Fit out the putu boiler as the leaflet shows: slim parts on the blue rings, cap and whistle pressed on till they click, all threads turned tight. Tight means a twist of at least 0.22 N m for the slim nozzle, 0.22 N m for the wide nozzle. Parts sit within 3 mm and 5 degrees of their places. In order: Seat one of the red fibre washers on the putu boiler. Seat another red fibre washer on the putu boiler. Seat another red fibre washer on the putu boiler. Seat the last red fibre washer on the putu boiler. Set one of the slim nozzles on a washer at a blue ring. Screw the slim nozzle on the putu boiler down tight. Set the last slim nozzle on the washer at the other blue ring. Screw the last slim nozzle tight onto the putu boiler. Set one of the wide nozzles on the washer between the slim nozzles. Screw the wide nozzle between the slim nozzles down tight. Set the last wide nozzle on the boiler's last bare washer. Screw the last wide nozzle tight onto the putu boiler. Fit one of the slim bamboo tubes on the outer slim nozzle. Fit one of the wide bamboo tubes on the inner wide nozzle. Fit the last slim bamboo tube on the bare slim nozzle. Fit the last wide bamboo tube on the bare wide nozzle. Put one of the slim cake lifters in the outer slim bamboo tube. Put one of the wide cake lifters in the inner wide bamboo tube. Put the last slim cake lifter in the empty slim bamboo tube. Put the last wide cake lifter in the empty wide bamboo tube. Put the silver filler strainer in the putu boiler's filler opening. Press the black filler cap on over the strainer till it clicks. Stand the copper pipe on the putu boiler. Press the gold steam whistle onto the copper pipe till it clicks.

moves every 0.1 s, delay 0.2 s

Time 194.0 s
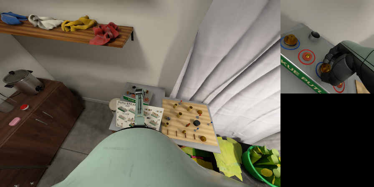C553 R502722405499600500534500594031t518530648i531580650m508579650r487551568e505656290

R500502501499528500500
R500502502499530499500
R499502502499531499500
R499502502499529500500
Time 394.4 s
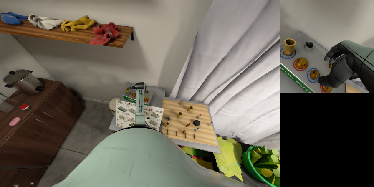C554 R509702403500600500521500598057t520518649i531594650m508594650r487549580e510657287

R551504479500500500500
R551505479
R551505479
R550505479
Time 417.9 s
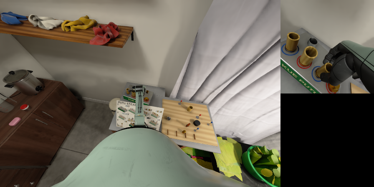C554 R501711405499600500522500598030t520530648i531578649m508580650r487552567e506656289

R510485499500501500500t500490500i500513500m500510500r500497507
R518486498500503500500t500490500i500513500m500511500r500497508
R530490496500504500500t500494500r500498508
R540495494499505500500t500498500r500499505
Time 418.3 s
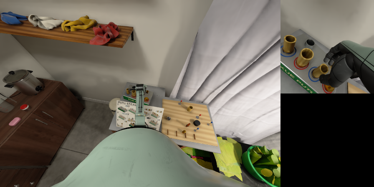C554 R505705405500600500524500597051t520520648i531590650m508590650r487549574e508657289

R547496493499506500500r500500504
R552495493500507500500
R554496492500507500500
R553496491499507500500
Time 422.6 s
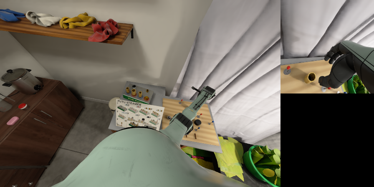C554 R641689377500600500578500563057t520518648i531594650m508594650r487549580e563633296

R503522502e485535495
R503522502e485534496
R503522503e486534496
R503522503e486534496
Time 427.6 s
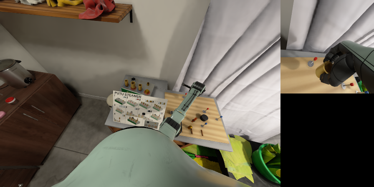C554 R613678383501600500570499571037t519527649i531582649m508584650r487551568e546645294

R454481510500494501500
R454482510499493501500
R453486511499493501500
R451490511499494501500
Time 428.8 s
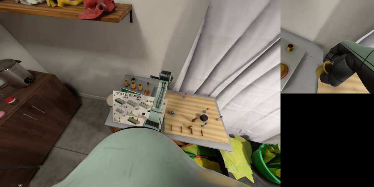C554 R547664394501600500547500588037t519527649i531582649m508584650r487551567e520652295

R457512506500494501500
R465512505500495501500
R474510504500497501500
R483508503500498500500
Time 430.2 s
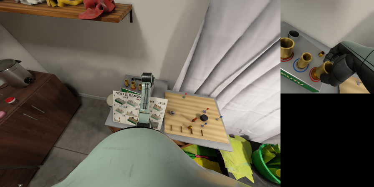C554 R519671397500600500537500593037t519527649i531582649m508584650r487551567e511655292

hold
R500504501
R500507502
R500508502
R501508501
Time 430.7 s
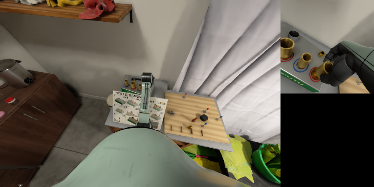C554 R518671398500600500537500593037t519527649i531582649m508584650r487551567e511655292

R501510500
R501511500
R501509501t499519496
R501506501
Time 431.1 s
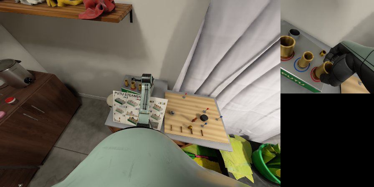C554 R518675398500600500537500593037t519527649i531582649m508584650r487551567e510655291

R501504500
hold
hold
Rt500514497i499495499m500491497
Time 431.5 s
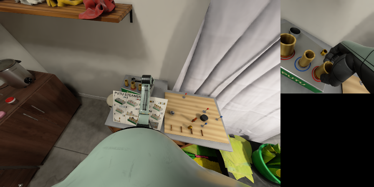C553 R518677398500600500537500593037t518527649i531582649m508584650r487551567e510656291

R502502500500501500500t500505499i500498500m500497499
Rt500499500i500501500m500501500
R501503500500501500500
R501503500500502500500t500499500i500501500m500501500
R501501501i500501500
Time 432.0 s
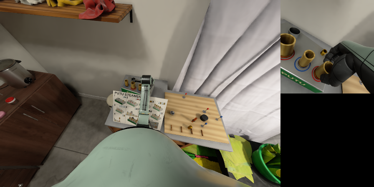C554 R518677398500600500537500593040t518526649i531583650m508586650r487551567e510656290

R501494501t500497500i500503500m500503500
R502487501t500494500i500508500m500507500r500499504
R505480500t501494500r500497507
R509476500499501500500t501496500i500506500r500497508
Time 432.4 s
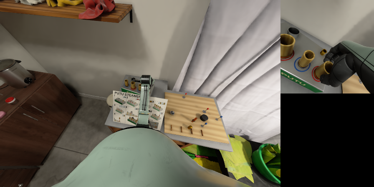C554 R518676398500600500539500592042t518524649i531584650m508587650r487551567e510655291

R520479499499503500500t501499500r500499507
R532486498500504500500r500500505
R543492497500505501500r500500504
R550496495500505501500
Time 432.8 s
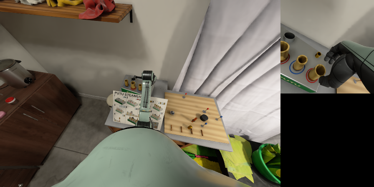C554 R523666398500600500541500591055t519519649i531592650m508593650r487548576e512653295

R554500494500506500500
R554501493500506499500
R553501491499506499500
R554502490499506500500
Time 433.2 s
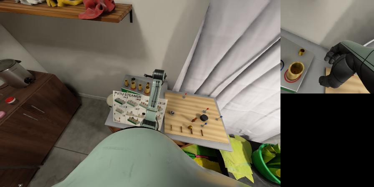C554 R546663395499600500549500587055t519519649i531593650m508593650r487548579e522651296

R554503489500507500500
R553502488500506499500
R552502487500506499500
R552503486500506499500
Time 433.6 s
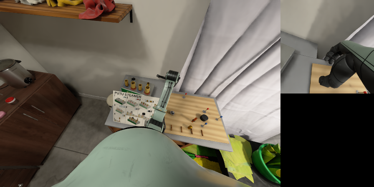C554 R570663390499600500558501582055t519519649i531593650m508593650r487548579e532649295

R552503484500506499500
R552502484500506500500
R552503482500506500500
R552503481500506499500
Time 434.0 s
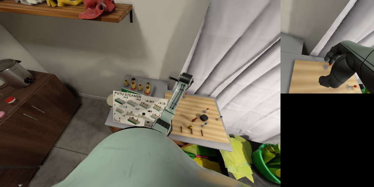C554 R593663383500600500565500576055t519519649i531593650m508593650r487548579e542646294

R551503480500506499500
R550503479500506499500
R549502479500506499500
R549503478500506500500
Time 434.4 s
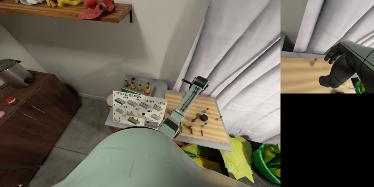C554 R615664374499600500572501570055t519519649i531593650m508593650r487548579e551643292

R549503477500505499500
R548503475500505499500
R548503474500506499500
R548503473500506499500
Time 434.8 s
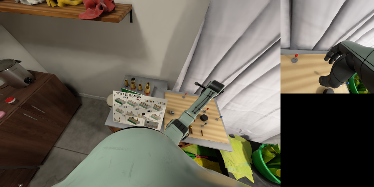C554 R637665364499600500577501563055t519519649i531593650m508593650r487548579e562638289

R548503472500506499500
R548503472500505499500
R546503472500505499500
R544503472500505499500
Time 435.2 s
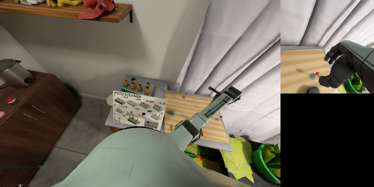C554 R657665351500600500583500556055t519519649i531593650m508593650r487548579e572631285

R538503476500505500500
R532503481500504500500
R524503487500502499500
R517503492500501499500
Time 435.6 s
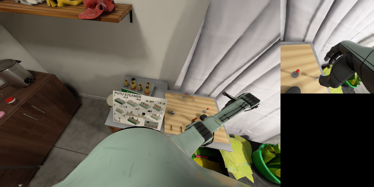C553 R672665340499600500586501550055t519519649i531593650m508593650r487548579e580625282

R510503497500501499500
hold
hold
hold
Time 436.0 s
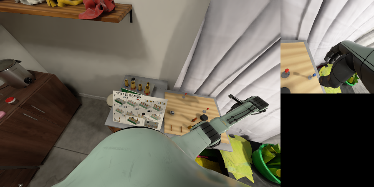C553 R679666335500600500588500548055t519519649i531593650m508593650r487548579e583622280

hold
hold
R505503502
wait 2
R505503502
R505507502e488521499
R505515502e488529499
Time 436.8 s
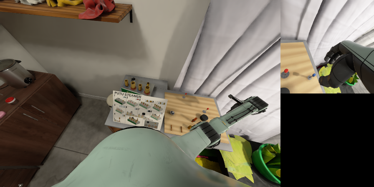C554 R679666335500600500588500548055t519519649i531593650m508593650r487548579e583622280

R504523502e487536499
R505527502e487538498
R505527502e487538498
R504525502e487537498
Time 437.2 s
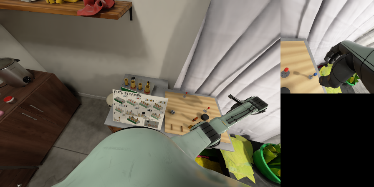C554 R679666335500600500588500548055t519519649i531593650m508593650r487548579e583623280

R504522502e487536499
R504521502e488536499
R504519502e488536499
R504513502e489531499
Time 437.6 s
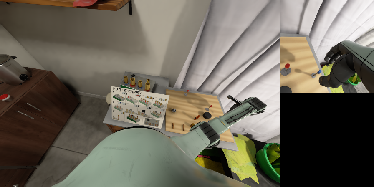C554 R679667335500600500588500548055t519519649i531593650m508593650r487548579e582623280

hold
hold
R504502501
hold
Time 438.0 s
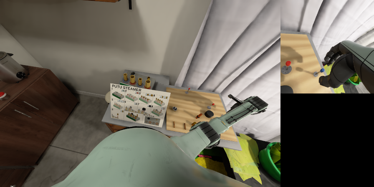C554 R678665335500600500588500548055t519519649i531593650m508593650r487548579e582622280

hold
R505509502t500504500i500497500m501496499
R505514502t500507500i500494500m501492499
R504516502t500510500i500491500m500489500
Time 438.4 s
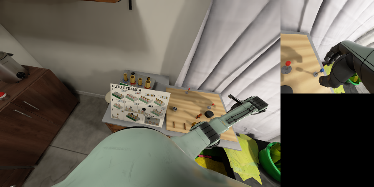C554 R679666335500600500588500548055t519519649i531593650m508593650r487548579e582622280

R504516502t500511500i500489500m500489500
R505514502t500501500i499500500m499500500
R505510502t501507499i499497500m500497499r500500498
Rt500499500i500499500m500498500r500500501
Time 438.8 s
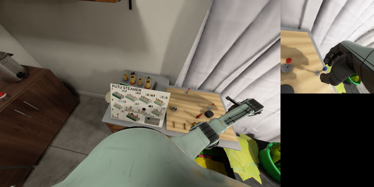C554 R679672335500600500588500548032t519530649i531582650m508581650r487548579e582622280

Rt500503500i500496500r500500501
R504503502t500502500i501496500m500497500
Rt500506499i500498500r500500499
Rt500500501i500500501m500499500r500500499
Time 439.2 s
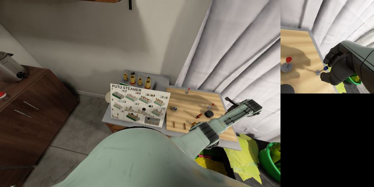C554 R679673335500600500588500548029t520532648i531580650m508579650r487548580e582623280

R505503502t499500500i500499500
Rt500503499i500497499m500497499r500500498
Rt500502500i500496500m500498500r500500501
Rt500504500i500496500m500496500
Rt500502501i500497501m500497501
Rt500503500i500495500m500496500
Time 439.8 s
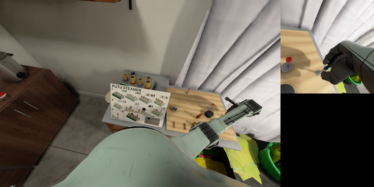C554 R679673335500600500588500548022t520536648i531577649m508576649r487548578e582623280

Rt500504500i500495500m500496500
Rt500504500i500494500m500495500
Rt500504500i500494500m500496500
Rt500504500i500494500m500495500
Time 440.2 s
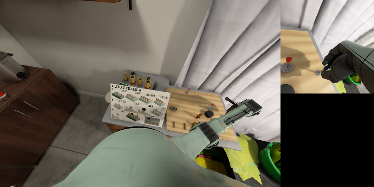C554 R679673335500600500588500548013t520540649i531571650m508572650r487548580e582623280

Rt500504500i500494499m500495500
Rt500499500i500495499m500495500
Rt500502499i499498499m500500499
Rt500507498i499498499m500499499r500500498
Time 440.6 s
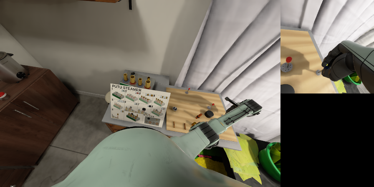C554 R679673335500600500588500548004t520543649i531565650m508567650r487548580e582623280

Rt501512496i499497499m500498498r500500496
Rt501511497
Ri499494498m500495498r500500496
Rr500500497
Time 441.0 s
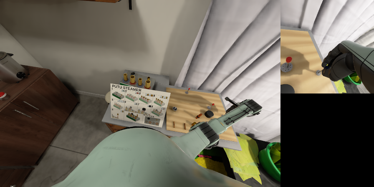C554 R679673335500600500588500548002t520545648i531565650m508567650r487548577e582623280

Rr500500497
Rr500500497
R504501502
R504495502r500501497e488508498
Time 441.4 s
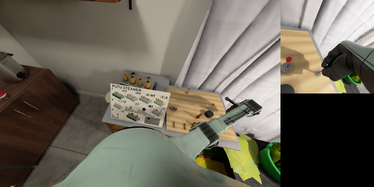C554 R679673335500600500588500548002t520545648i531564650m508566650r487548573e582623280

R505488502e488499498
R505481502r500501497e488494499
R504477501e488494498
R505475502r500501498e488494499
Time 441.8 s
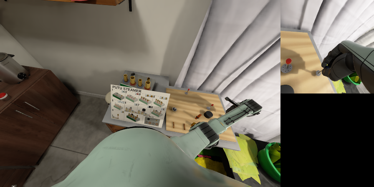C554 R679673335500600500588500548002t520545648i531564650m508566650r487549570e582621280

R505480502e488495499
R505482502e488495499
R505483502r499502499e488496498
R505482502e487497498
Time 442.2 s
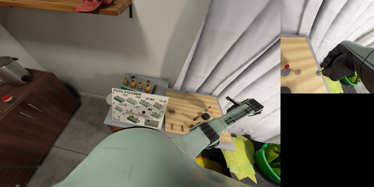C554 R679671335500600500588500548002t520545648i531564650m508566650r487550568e583622280

R505486502e487497498
R505492502e486501498
hold
hold
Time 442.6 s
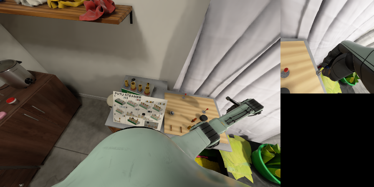C553 R679672335500600500588500548002t520545648i531564650m508566650r486552567e583621280

hold
hold
hold
R499501505500499500500
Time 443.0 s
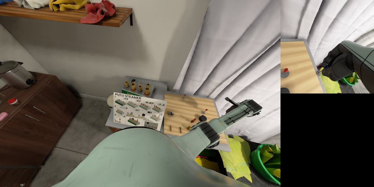C554 R679673335500600500588500548002t520545648i531564650m508566650r486552567e583622280

R491501509500498500500
R482500513500497501500
R475498516500496501500
R467497520499496500500
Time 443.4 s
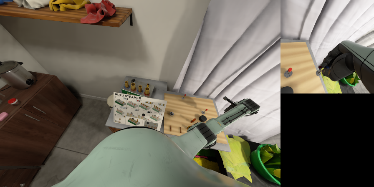C554 R673672338500600500586500550002t520545648i531564650m508566650r486552567e579627280

R460497523499495500500
R456497524500494501500
R455497524500494501500
R455496524500494501500
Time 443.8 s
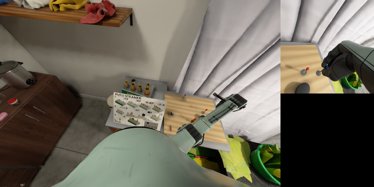C554 R655670347501600500583499556002t520545648i531564650m508566650r486552567e568637282

R456496524500494501500
R455496524500494501500t502508497i498495498m499495497
R455496524500494502500
R454496523499494502500
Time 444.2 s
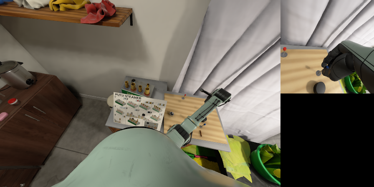C554 R634667357501600500577499563002t520545648i531564650m508566650r486552567e557644284

R455496523499494501500
R454496523500494501500t500509498m500497499
R454495523500494501500
R454495522500494501500
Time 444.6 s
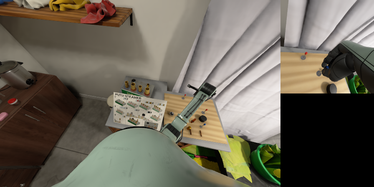C554 R613665366501600500571500570001t520544648i531564650m508566649r486552567e547648286

R454496522500494501500
R454496521500494501500
R453496521500494501500
R453496521500494501500
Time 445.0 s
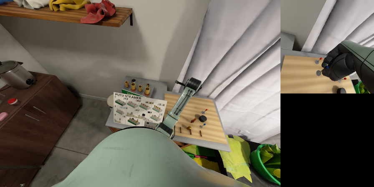C554 R594662374501600500566500575001t519545648i531564650m508566649r486552567e541650288

R454496520499494501500
R453495520499494501500
R453495520500494501500
R453496520500494501500
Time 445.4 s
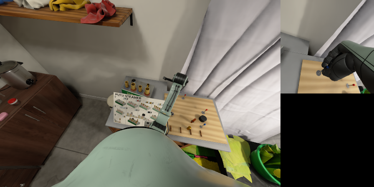C554 R570659384500600500558500582001t519545648i531564650m508566649r486552567e531651293

R453496519500494501500
R453495519500494500500
R453495519500495500500
R452496519500495501500
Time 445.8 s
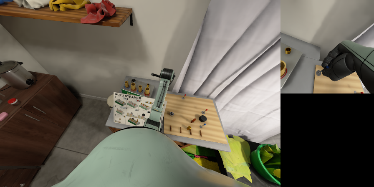C554 R548657392501600500550500586001t519545648i531564650m508566649r486552567e523650297

R452497518500494501500
R452498518500494501500
R452500517500494500500t502509497m500496498
R452501517500494500500
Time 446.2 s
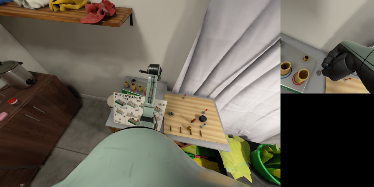C554 R526655400500600499543501590001t519545648i531564650m508566649r486552567e514648302

R452501517500494501500
R452501517501494501500
R452501516501494501500
R451501516500494500500
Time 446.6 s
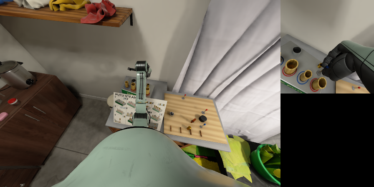C554 R504655407500600500535500594001t520545648i531564650m508566649r486552567e505646306

R451502516500494500500
R454504515501494501500
R458508513501495501500
R464510511500496501500
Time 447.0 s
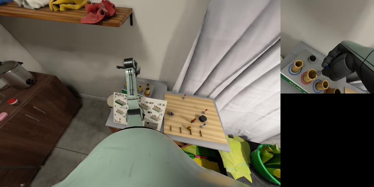C554 R481655414500600500526500597001t520545648i531564650m508566649r486552567e496641311

R471511509500496501500
R480509507501497500500
R488506504501498500500
R494503502
